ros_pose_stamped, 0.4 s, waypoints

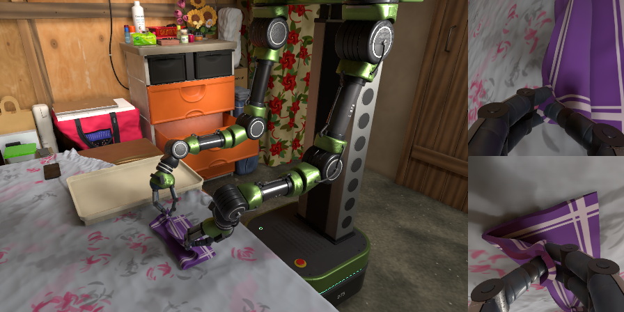R 596 -112 524, 10 52 -85, -96 27 5, 0, tips 0 -3 145, 12 5 147, -12 7 147. L 611 110 544, 56 -53 -63, -75 0 -66, 0, tips 0 5 144, 12 -3 147, -12 -3 147. Base. Camera 911 847 1192, -48 -77 -41, -85 53 0
right_pose: {position: {x: 0.5964, y: -0.1119, z: 0.5244}, orientation: {x: -0.573, y: 0.773, z: 0.184, w: 0.201}}
right_gripper: {position: 0.0000}
right_thumb: {thumb_x: 0.0000, thumb_y: -0.0033, thumb_z: 0.1453}
right_index: {index_x: 0.0115, index_y: 0.0051, index_z: 0.1468}
right_middle: {middle_x: -0.0115, middle_y: 0.0065, middle_z: 0.1469}
left_pose: {position: {x: 0.6108, y: 0.1104, z: 0.5438}, orientation: {x: -0.566, y: 0.704, z: -0.425, w: 0.058}}
left_gripper: {position: 0.0000}
left_thumb: {thumb_x: 0.0000, thumb_y: 0.0051, thumb_z: 0.1438}
left_index: {index_x: 0.0115, index_y: -0.0026, index_z: 0.1474}
left_middle: {middle_x: -0.0115, middle_y: -0.0030, middle_z: 0.1467}
base: {forward: 0.0000, left: 0.0000, turn_left: 0.000}

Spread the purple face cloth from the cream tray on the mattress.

right_pose: {position: {x: 0.6174, y: -0.1113, z: 0.5325}, orientation: {x: -0.573, y: 0.773, z: 0.186, w: 0.199}}
right_thumb: {thumb_x: 0.0000, thumb_y: 0.0244, thumb_z: 0.1265}
right_index: {index_x: 0.0115, index_y: -0.0181, index_z: 0.1343}
right_middle: {middle_x: -0.0115, middle_y: -0.0175, middle_z: 0.1343}
left_pose: {position: {x: 0.6442, y: 0.1120, z: 0.5559}, orientation: {x: -0.567, y: 0.704, z: -0.424, w: 0.059}}
left_thumb: {thumb_x: 0.0000, thumb_y: -0.0200, thumb_z: 0.1279}
left_index: {index_x: 0.0115, index_y: 0.0202, index_z: 0.1339}
left_middle: {middle_x: -0.0115, middle_y: 0.0196, middle_z: 0.1338}
base: {forward: -0.0001, left: 0.0000, turn_left: 0.000}
